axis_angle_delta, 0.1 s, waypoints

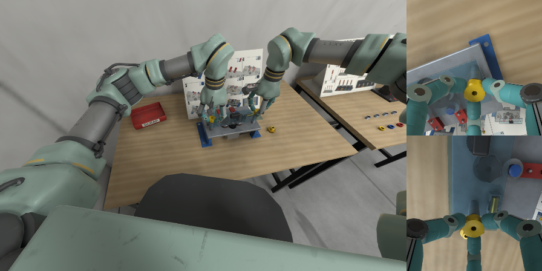R 559 -162 149, 0 0 -100, 100 -10 0, 21, tips 0 -20 145, 16 9 145, -15 8 144. L 490 27 149, 0 0 -100, -48 88 0, 21, tips 0 19 144, 16 -9 144, -15 -9 144. Base. Camera 101 9 546, 59 8 -80, 14 -99 0

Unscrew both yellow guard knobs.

right position: 0.0 0.0 0.0; rotation: 0.00 0.00 -1.00 11.8; gripper: 2.3; thumb: 0.0 -0.2 0.0; index: 0.2 0.1 0.0; middle: -0.2 0.1 0.0
left position: 0.0 0.1 0.0; rotation: 0.00 0.00 -1.00 11.3; gripper: 2.3; thumb: 0.0 0.2 0.0; index: 0.2 -0.1 0.0; middle: -0.2 -0.1 0.0
base: 0.0 0.1 0.0
